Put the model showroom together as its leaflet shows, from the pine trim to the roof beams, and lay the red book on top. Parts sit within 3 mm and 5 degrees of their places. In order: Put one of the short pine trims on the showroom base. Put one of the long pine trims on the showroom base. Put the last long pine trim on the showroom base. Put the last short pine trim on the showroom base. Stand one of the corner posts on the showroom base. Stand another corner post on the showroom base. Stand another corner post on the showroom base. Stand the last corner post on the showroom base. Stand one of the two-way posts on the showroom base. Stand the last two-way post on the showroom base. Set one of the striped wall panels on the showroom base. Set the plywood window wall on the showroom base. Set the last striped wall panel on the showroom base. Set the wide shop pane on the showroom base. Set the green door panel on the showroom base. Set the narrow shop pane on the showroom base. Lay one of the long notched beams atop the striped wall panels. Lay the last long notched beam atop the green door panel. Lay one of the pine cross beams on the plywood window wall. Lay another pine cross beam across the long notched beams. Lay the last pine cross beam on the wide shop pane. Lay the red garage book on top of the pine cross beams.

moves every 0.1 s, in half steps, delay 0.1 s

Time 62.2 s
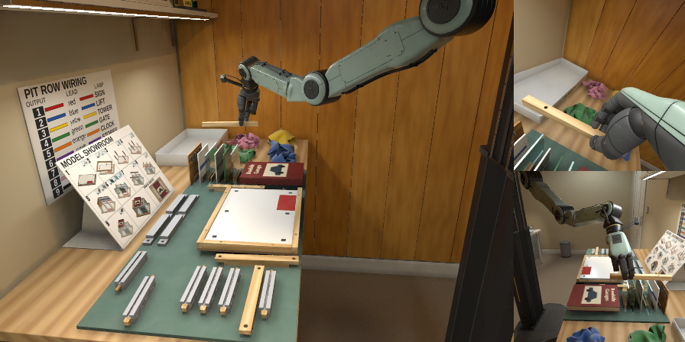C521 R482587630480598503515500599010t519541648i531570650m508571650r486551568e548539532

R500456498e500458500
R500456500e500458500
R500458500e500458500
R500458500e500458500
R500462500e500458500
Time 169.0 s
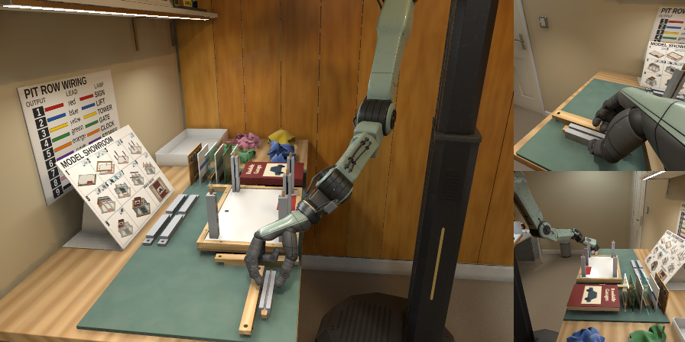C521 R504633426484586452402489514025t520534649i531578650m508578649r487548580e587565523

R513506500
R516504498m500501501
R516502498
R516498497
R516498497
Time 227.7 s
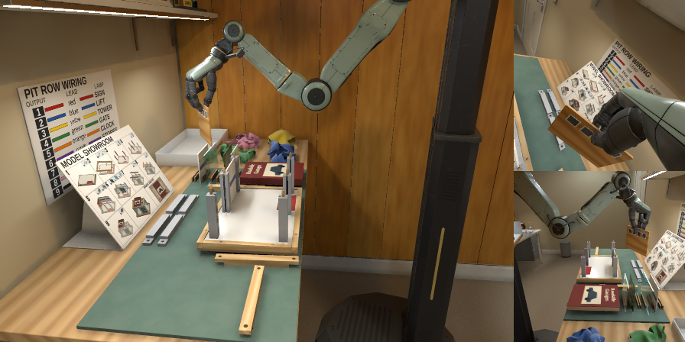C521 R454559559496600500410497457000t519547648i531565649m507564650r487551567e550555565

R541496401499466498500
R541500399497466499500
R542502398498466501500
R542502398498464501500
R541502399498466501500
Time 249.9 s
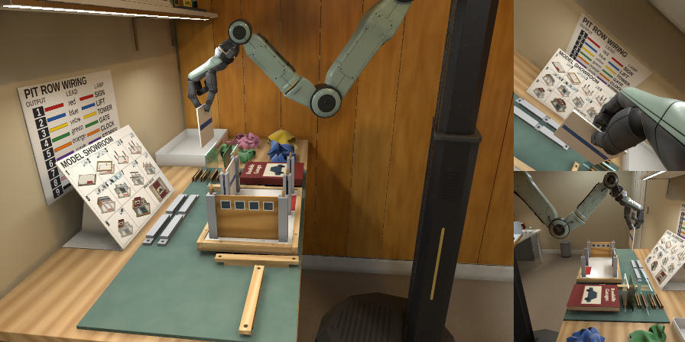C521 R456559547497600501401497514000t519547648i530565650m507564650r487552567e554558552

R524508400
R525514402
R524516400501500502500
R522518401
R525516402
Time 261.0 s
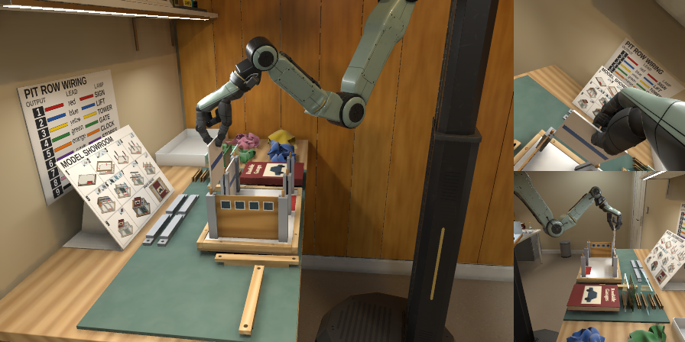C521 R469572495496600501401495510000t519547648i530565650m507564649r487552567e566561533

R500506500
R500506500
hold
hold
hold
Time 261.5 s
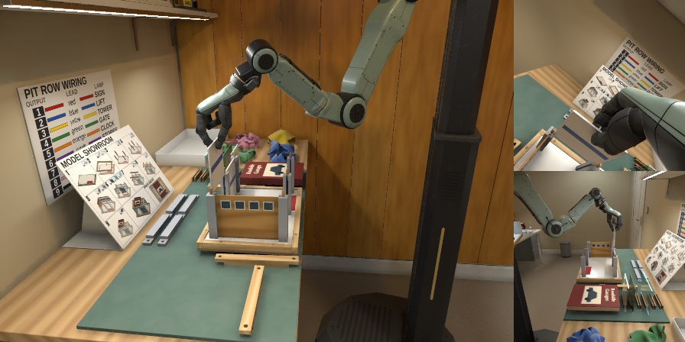C521 R469573495496600501401495510000t519547648i530565650m507564649r487552567e566561533

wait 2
R500512500
R502526499
R503542501
R500552500501500502500
R502556499
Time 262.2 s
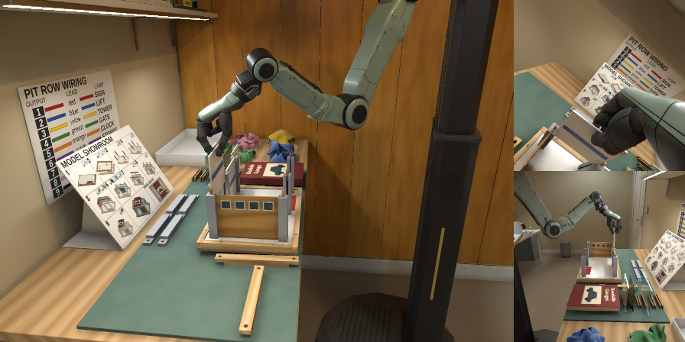C521 R469582495495600501401495510000t519547648i530565650m507564649r487552567e570563535

R502556499
R502558499
R501556502
R500552500
R502550499
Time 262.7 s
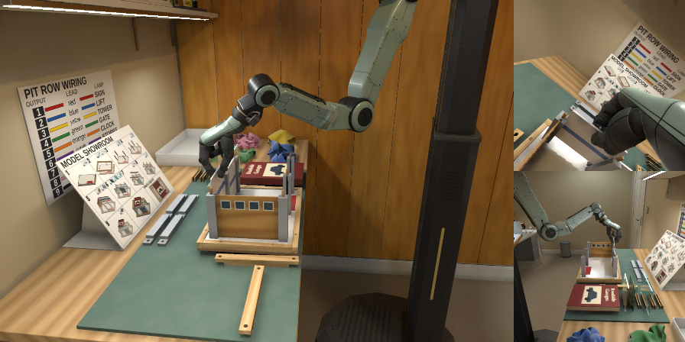C521 R469597495495600501401495510000t519547648i530565650m507564649r487552567e574565538

R502538499
R503526501
R500516500
R500512500t500517494i499491496m500490495
Rt500506498i500497499m500497498
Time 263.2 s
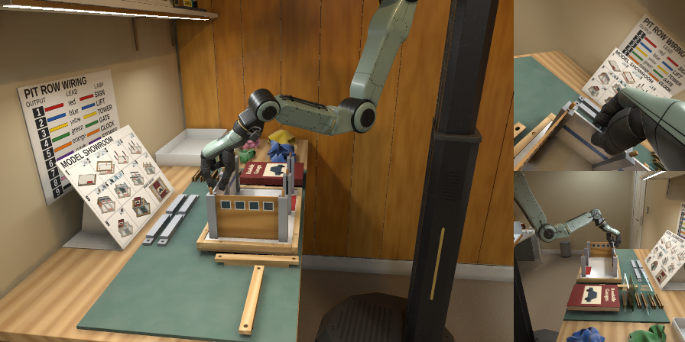C521 R470605495495600501401495510000t519547648i530565650m507564649r487552567e576566539

Rt500499500i500501500m500501500
hold
Ri499501500m500501500
Rt500500499
Rt500497500i500503500m500503500
Rt500493500i500507500m500508500r500498503
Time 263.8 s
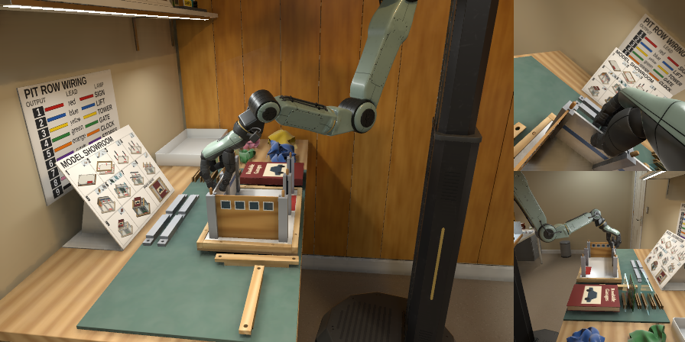C521 R470605495495600501401495510004t519544648i529567650m507567650r487552567e576566539

Ri501506500m500507500r500497507
Rt500496500m501504500r500497508
Rm501501500r500499507
R501488502r500500505
R501474502r500500504
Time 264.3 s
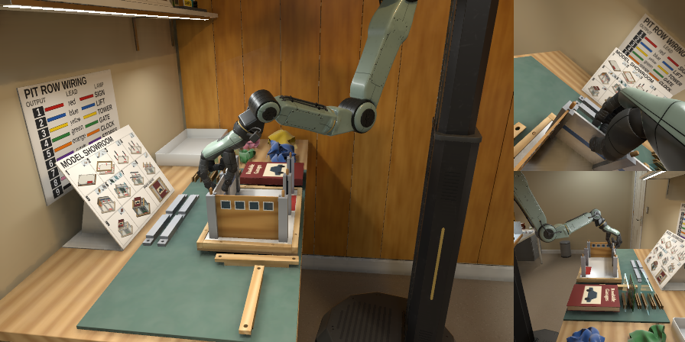C521 R470604495495600501401495510016t519538648i530573650m508573650r487549577e576566539

R499458509
R497446520t500501500i500499500m500499500
R492436539502500499500t501502500
R488434557t501506499i500497499m500497499r500500498
R487444572502502499500t500499500i501500500m501500500r500500501
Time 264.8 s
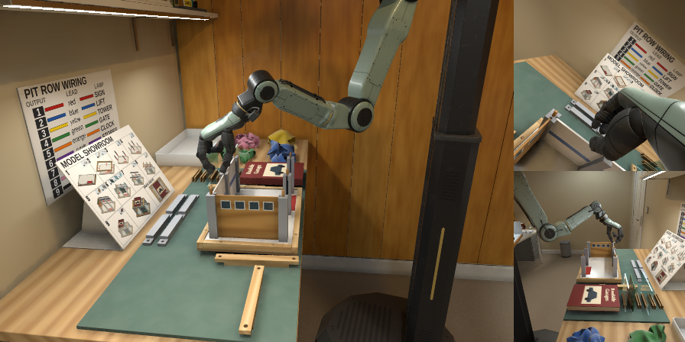C521 R468589503495600502401495510013t520541648i530572650m508572650r487548579e573565540

R486458586504502499500t500502500i500499500m500499500r500500499
R484476593503502497500t500498501i500501501m500501501r500500501
R482488598503502497500t500502500i499500500m500499500
R482496600t500499500i500501500m500501500
R483500602504502499500
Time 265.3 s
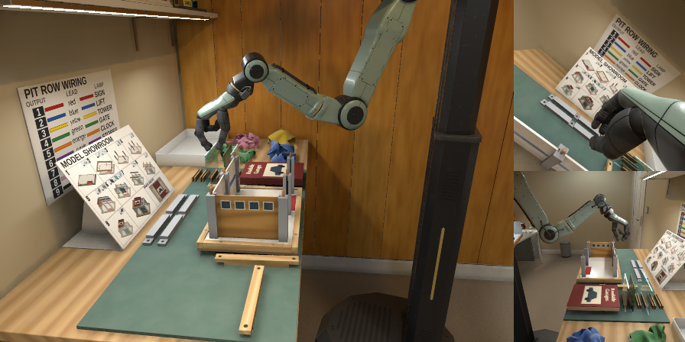C521 R464582529496600504401496511012t520541648i530572650m508572650r487548580e570566548

R483500602506502498500
R482500600
R482500600504502499500i500499500
R483502602m500499500
R483506602504502499500
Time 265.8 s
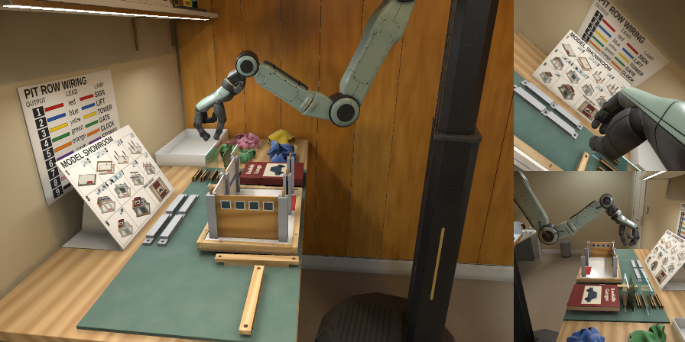C521 R459583557498600507401497512013t520540648i531572650m508573650r487548580e567565557

R484514599504502499500
R485524595504500499500
R484534593504500499500
R484540593504502499500
R485544590
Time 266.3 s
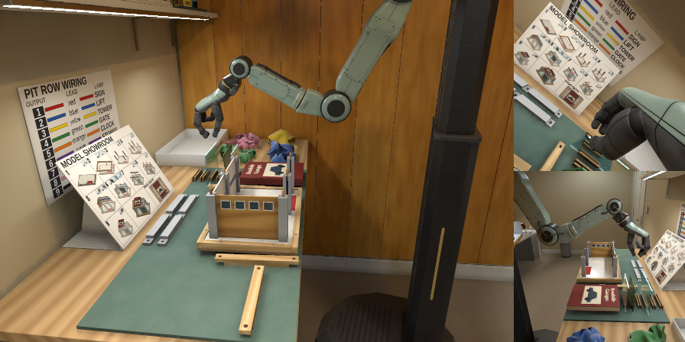C521 R454590584501600510401500513013t520540648i531572650m508572650r487548580e564563566

R485546588504502501500
R486546586
R487546572502502499500
R490544556502502499500
R495536534
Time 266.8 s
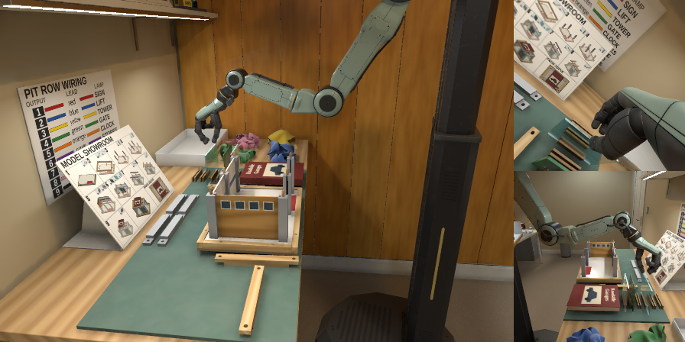C521 R450603605502599511401501514013t520540648i531572650m508572650r487548580e560560573

R498524513
R499510503
hold
hold
R499508498
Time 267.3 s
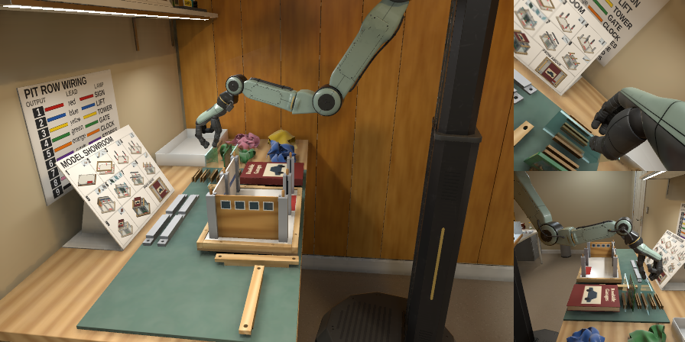C521 R450606607502599512401500514013t520540648i531572650m508572650r487548580e560560574

R499516498
R501520497
R502520499503500501500
R500522500
R500522500500500500500
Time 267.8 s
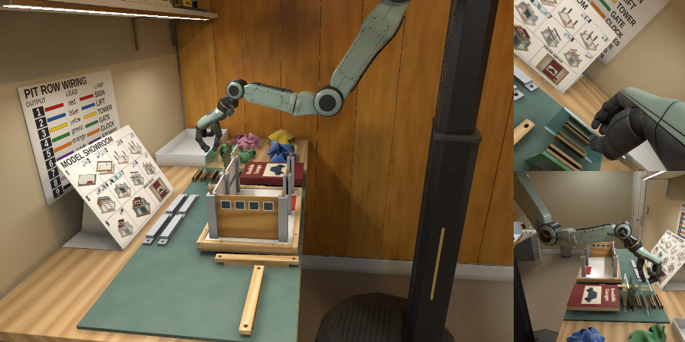C521 R450611607502599513401500514013t520540648i531572650m508572650r487548580e561561573

R500518500
R500514500
hold
hold
R502500499t500501500i500499500m500498500
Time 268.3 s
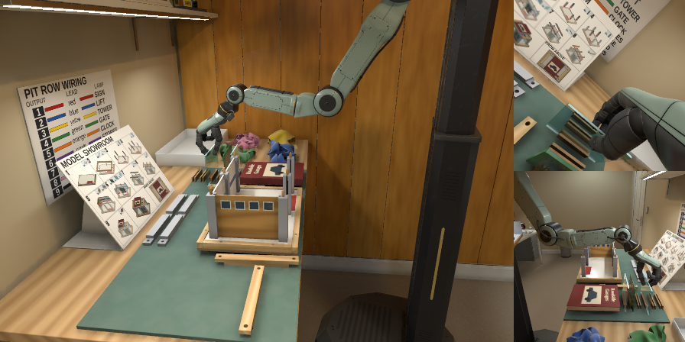C521 R450614607502599512401500514013t520540648i531572650m508572650r487548580e561561573

Rt500504500i500495500m500495500
R500500500
Rt500504500i500495500m500495500
Rt500504500i500495500m500495500
Ri500495500m500495500
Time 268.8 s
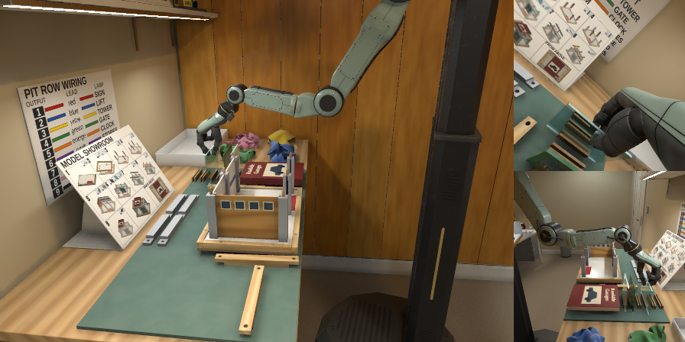C521 R450614607502599512401500514002t520544649i531566650m508566650r487548580e561561573

Rt500503499i499498499m500498499
Rt501513495i498495497m499495496r500500497
Rt502523491i498491496m499491495r500500496
Rt503524490i498490495m499490494
R500498500i498489496m499489495r500500497
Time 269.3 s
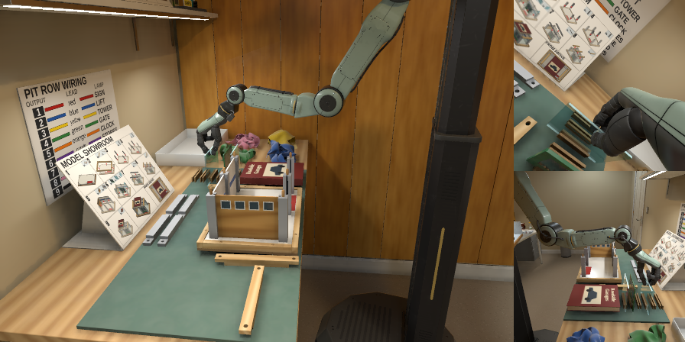C521 R450615607502599512401500514000t520547648i531564650m508564649r487548576e561561573

R500488500m499489494r500500497
R500476500r500500497
R500464500r500501497
R502458499i497489495r500501497
R500458500
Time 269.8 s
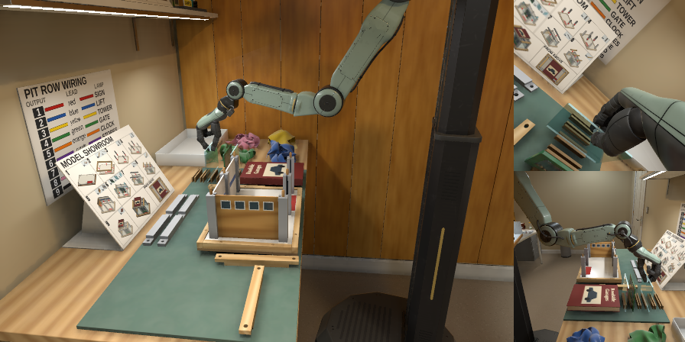C521 R450608607501599513401499514000t520547648i530564650m509564649r487549571e561561573

R500468500r500501497
R500482500
hold
Rt502522491r500502498
hold
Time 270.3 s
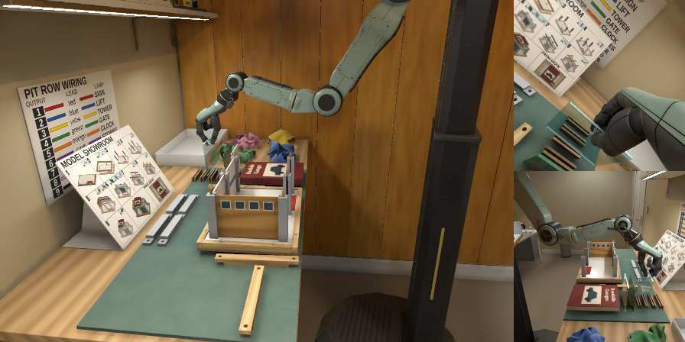C521 R450603607502599512401500514000t520547648i530565650m509564649r487551568e561560574

hold
R500482500
R500464500
R500448500
R500440500
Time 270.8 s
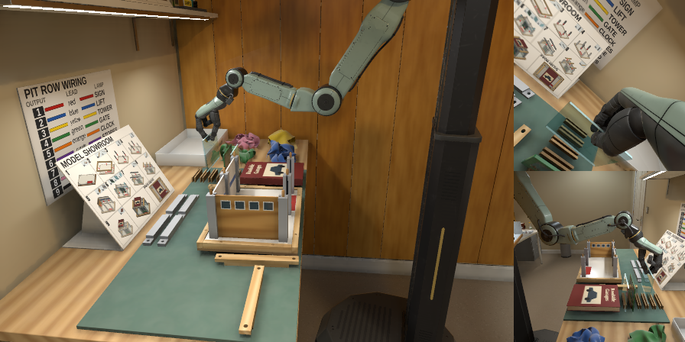C521 R450596607501599513401500514000t520547648i530565650m509564649r487552567e559559574

R500436500
R500438500
R500448500
R500460500
R500478500
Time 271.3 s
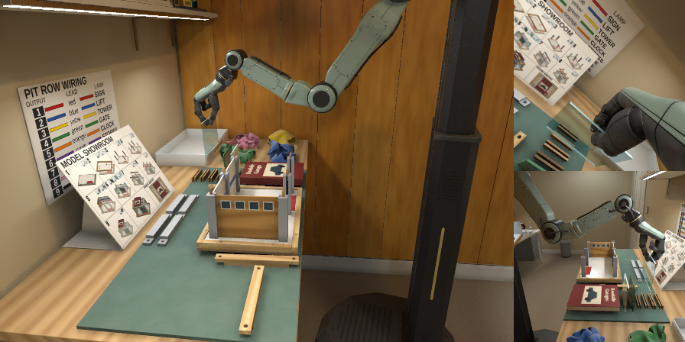C521 R450582607501599513401499514000t520547648i530565650m509564649r487552567e556557575

hold
hold
hold
R501494491500494500500
R503488484500486500500
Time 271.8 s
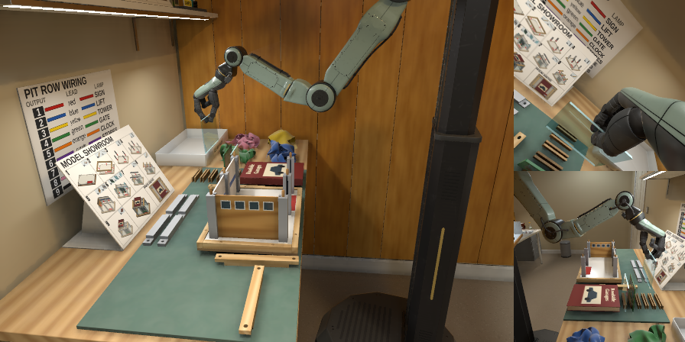C521 R450580607501599513401500513000t520547648i530565650m509564649r487552567e555557575

R505484473499478498500
R507478466499470496500
R508476461497466497500
R509474459497466499500
R509474459497466499500
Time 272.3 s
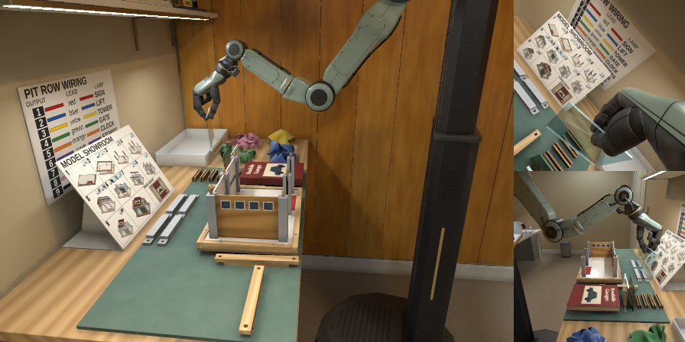C521 R452575597499599512401501485000t520547648i530565650m509564649r487552567e554556576

R508474457497464497500
R508474457499464496500
R507476459499464496500
R507474459497464497500
R509474459496464495500
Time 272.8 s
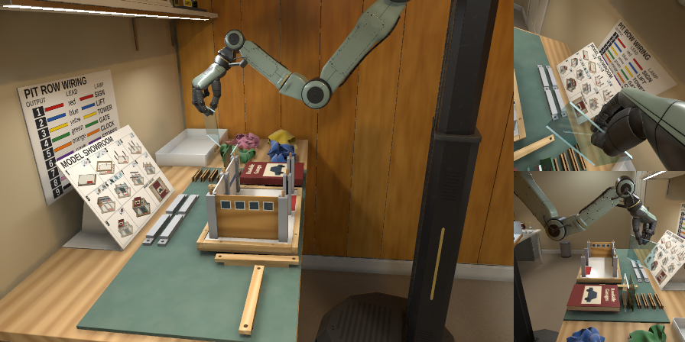C521 R454568585498599511412503453000t520547648i530565650m509564649r487552567e550553576

R509474459497464497500
R507474459497466497500
R507476459499466496500
R507474459499466496500
R509476459497466497500
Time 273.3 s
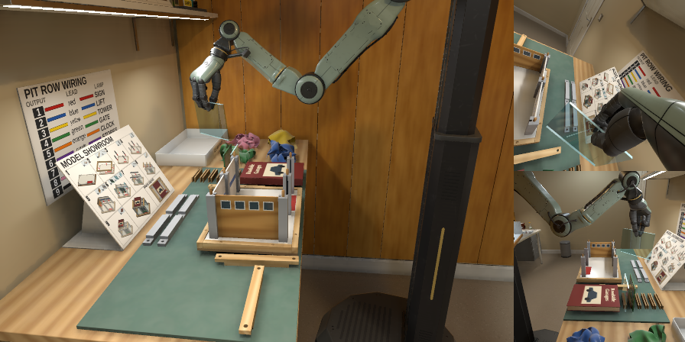C521 R456561574497600509433505426000t520547648i530565650m509564649r487552567e544549576

R508476461497468497500
R505482471499474496500
R503488480499482498500
R503494490
hold
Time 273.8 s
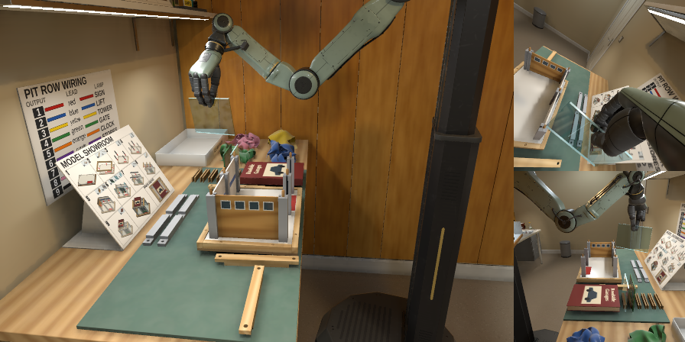C521 R458557567497600507450505414000t520547648i530565650m509564649r487552567e540545574

hold
hold
B500500503
B500500511
B500500523
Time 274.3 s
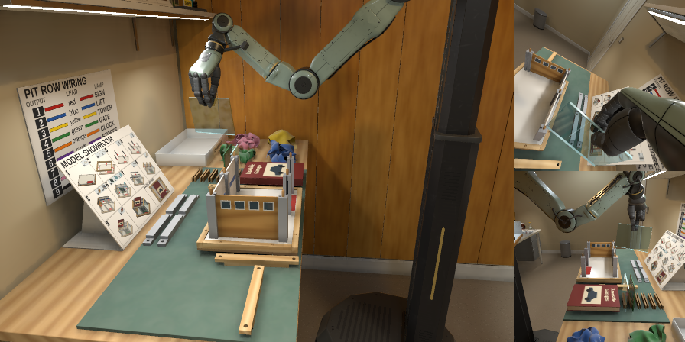C521 R458557565497600507450505413000t520547648i530565650m509564649r487552567e540545573

R499498496i499489496m498488494 B500500534
B500500544
R501500496 B500500552
R501500498500498500500 B500500557
B500500559
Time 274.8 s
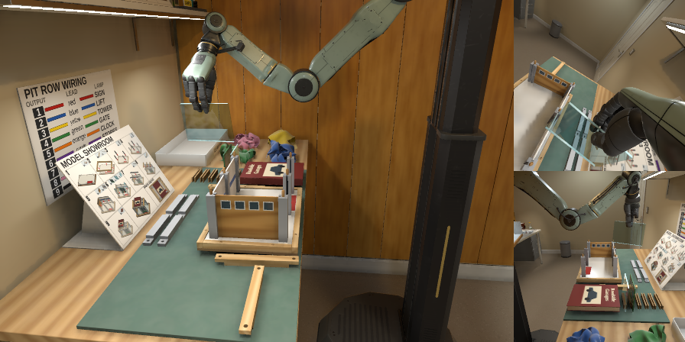C521 R458557535496600506467504406000t520547648i531564650m508564649r487552567e537545558

B500500560
B501500557
B501500553
B500500546
B500500537
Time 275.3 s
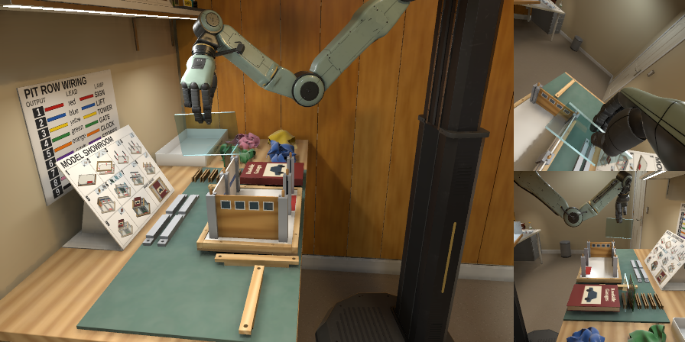C521 R464557500495600505487505401000t520547648i531564650m508564649r487552567e537545539

B500500526
R500498504 B500500514
B497500503
B489500494
R502498502 B476500487
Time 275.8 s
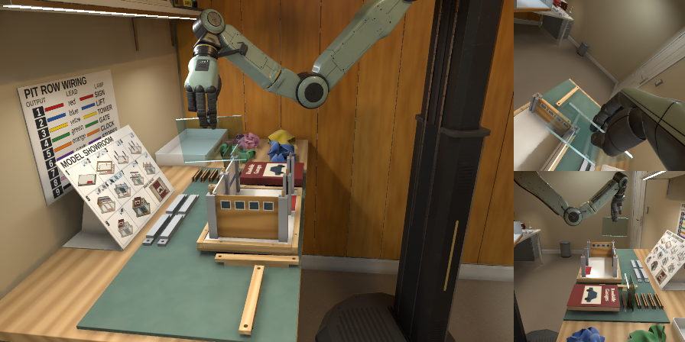C521 R468557493495600505492505400000t520547648i531564650m508564649r487552567e539545535

B464501481
B455501476
R510492503500502502500 B450501474
R504498502 B448501474
B451501474
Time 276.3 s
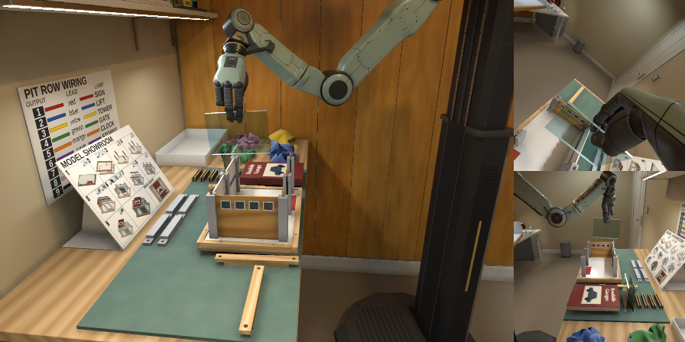C521 R489556508495600505482504402000t520547648i531564650m508564649r487552567e563545544

B457501477
B466501483
R496500498 B478500490
B491500497
hold
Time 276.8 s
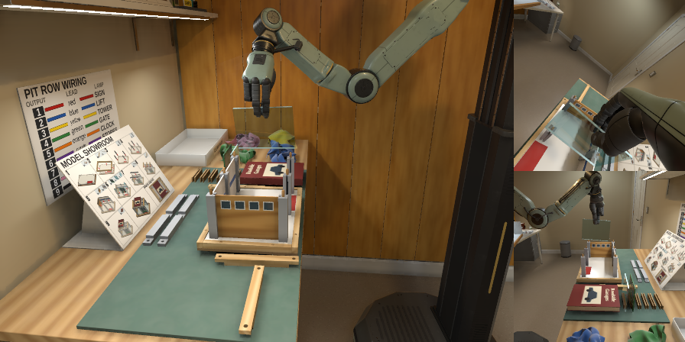C521 R503556516495600506477504403000t520547648i531564650m508564649r487552567e579545548

hold
hold
hold
hold
R503502516498498502500
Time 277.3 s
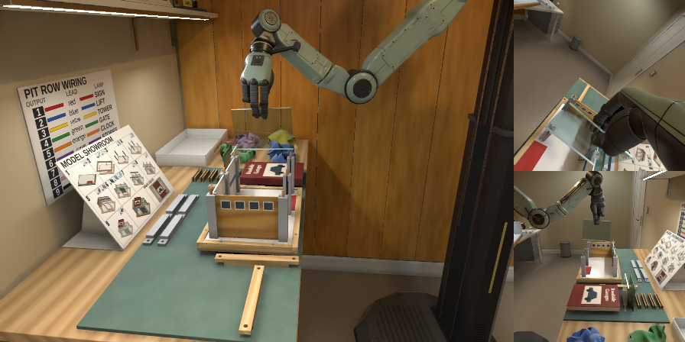C521 R502556516495600506477504403000t520547648i531564650m508564649r487552567e578545548

R497510534498496502500
R498516558496494502500
R503518576494492504500
R506520586494492506500
R506520588494492506500
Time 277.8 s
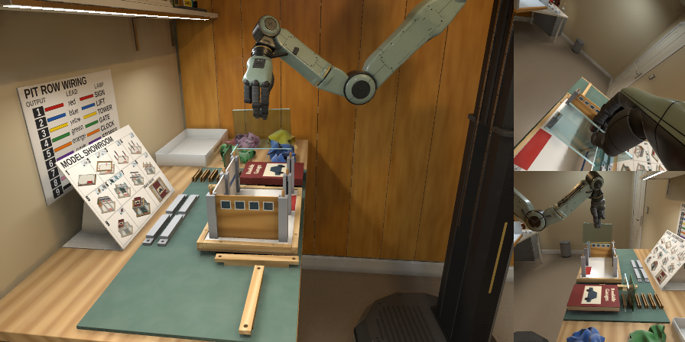C521 R502561533491600501483500401000t520547648i531564650m508564649r487552567e581548557

R503524582496492504500
R501528572496492504500
R500530552
R501530532498498502500
R501526514500498500500
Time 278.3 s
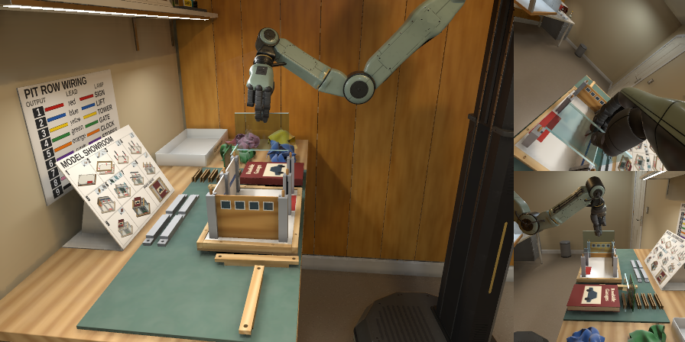C521 R502569549488599496488495401000t520547648i531564650m508564649r487552567e584549566

R500518504
R500510500
hold
hold
hold
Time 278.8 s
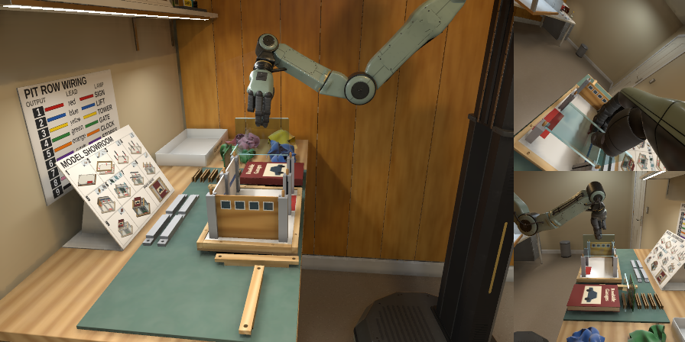C521 R502572550488599497489495401000t520547648i531564650m508564649r487552567e585550566

hold
R498502498498500500500
R496506496498502500500
R498504498498502500500
R500502500
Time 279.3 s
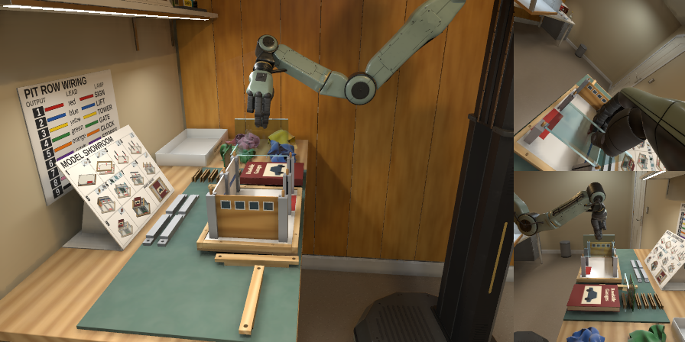C521 R502572549488599496488494401000t520547648i531564650m508564649r487552567e585550566

hold
hold
hold
R500502500
R500504500
R500506500
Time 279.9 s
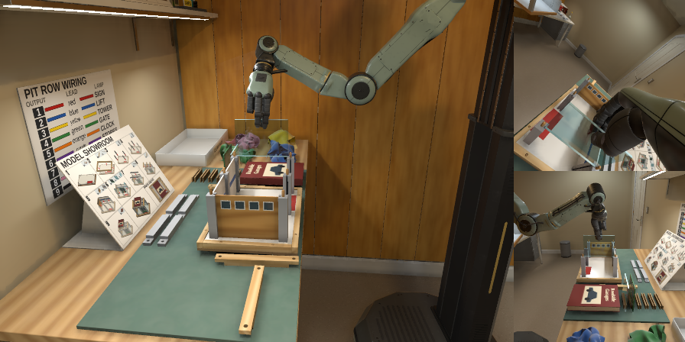C521 R502573550488599495488494401000t520547648i531564650m508564649r487552567e585550566

R500506500
hold
Rt502521492i497489495
hold
hold
hold
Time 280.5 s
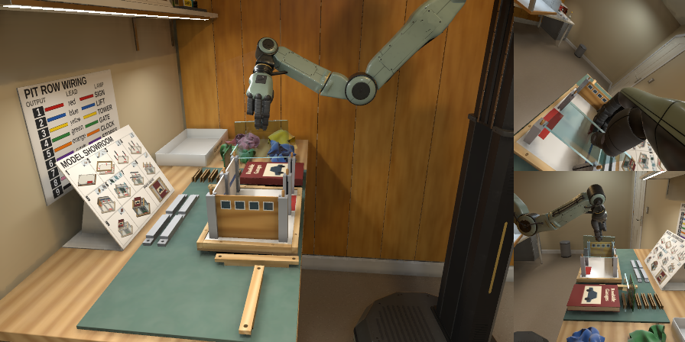C521 R502574550488599495488494401000t520547648i531564649m508564649r487552567e585550566

R500492500
R502486500
R500488500
hold
hold
hold
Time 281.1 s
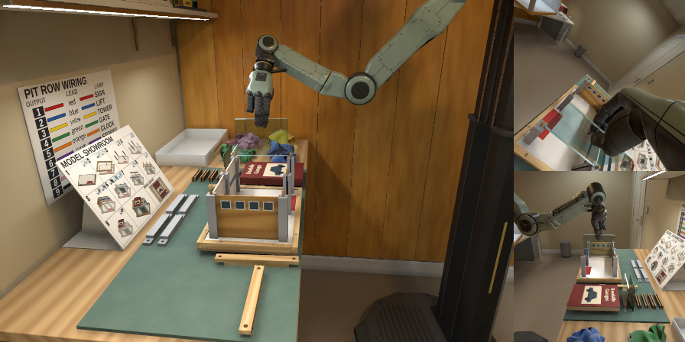C521 R502572550488599495488494401000t520547648i531564649m508564649r487552567e585550566

hold
hold
hold
hold
R500500500500500502500
R500502500
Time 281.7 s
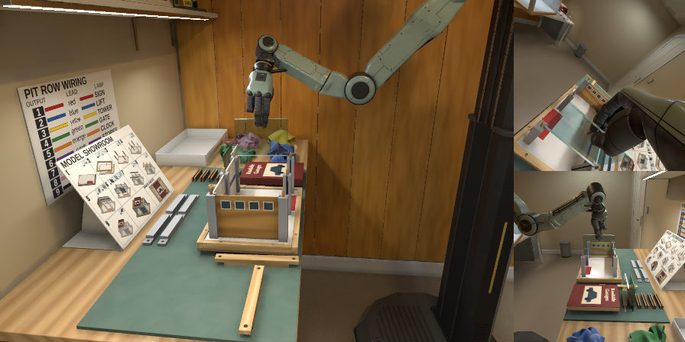C521 R502572550488599495488494401000t520547648i531564649m508564649r487552567e585550566

R502502500500500502500
hold
hold
hold
hold
R500502500
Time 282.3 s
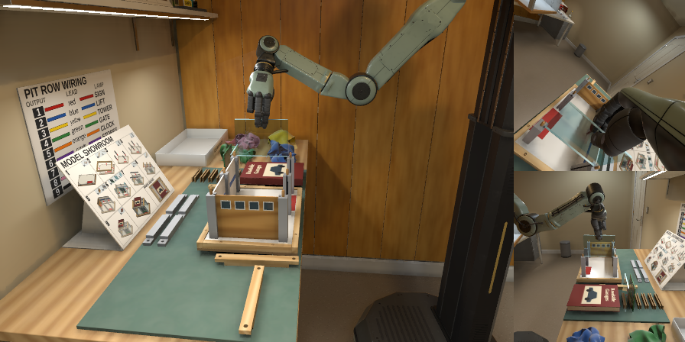C521 R502573550486599495488494401000t520547648i531564649m508564649r487552567e585550566

R500506500
R500506500
R500506500
hold
hold
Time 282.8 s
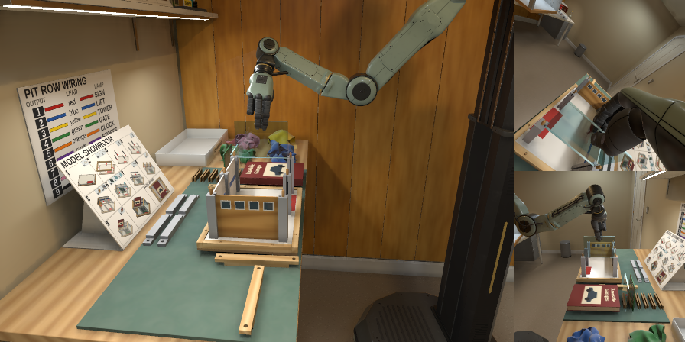C521 R502574550486599495488494401000t520547648i531564649m508564649r487552567e586550566

hold
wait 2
R500512500
R500526500
R502542500
R500550500
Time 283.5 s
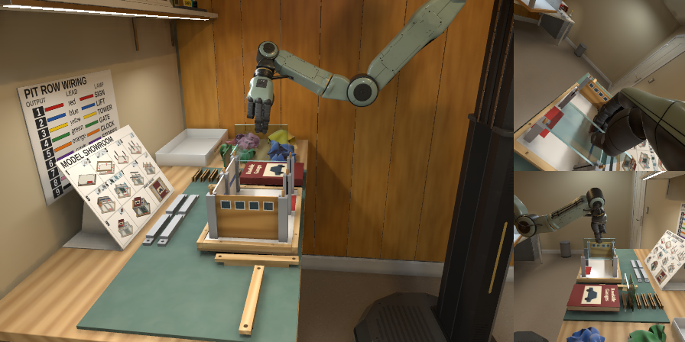C521 R502580550487599495488494401000t520547648i531564649m508564649r487552567e587552566

R500556500
R502556500
R502556502498500500500
R500554502
R500554500
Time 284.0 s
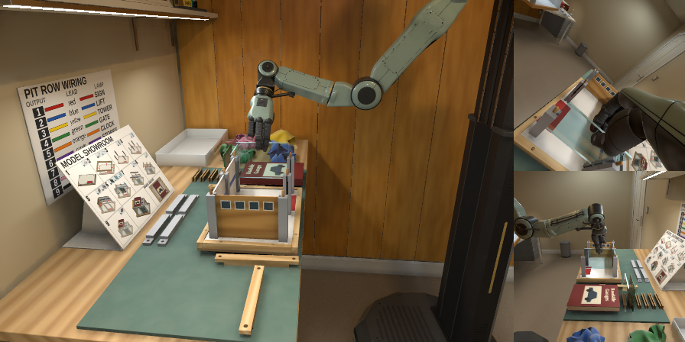C521 R502595550487599494488493401000t520547648i531564649m508564649r487552567e590554565

R500550500500500502500
R502538500
R502524500
R500514500
R500510500t502517494i498492497m499492496
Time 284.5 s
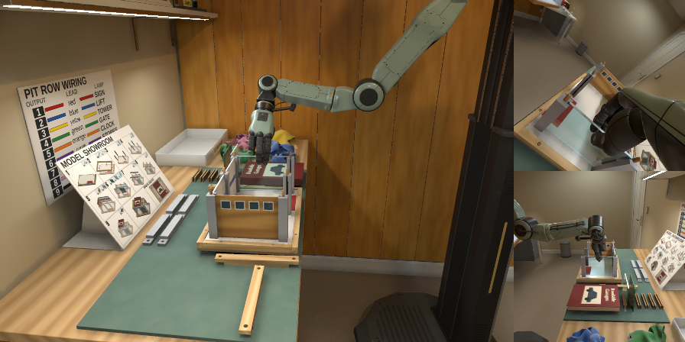C521 R502605550487599494488493401000t520547648i531564649m508564649r487552567e592555565

Rt501506498i499497499m500497499
Rt500499500i500501500m500501500
hold
Rt500499500i500501500
Rm500501500
Rt500497500i500503500m500503500
Rt500494500i500507500m500509500r500498504
